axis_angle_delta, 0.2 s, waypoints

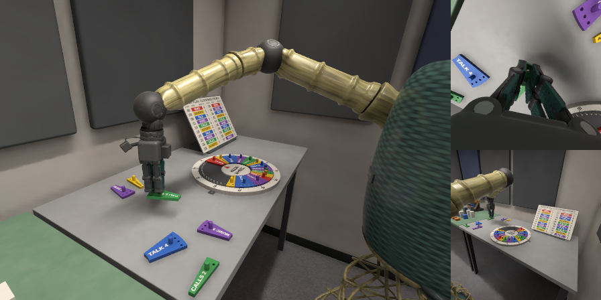R 770 179 86, 0 2 -100, 36 -93 -1, 11. Camera 353 644 417, 36 -87 -33, -92 -40 5

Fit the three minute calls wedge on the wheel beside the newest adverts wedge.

position: -2.5 -5.5 -0.1; rotation: -0.02 0.02 1.00 17.0; gripper: 0.0
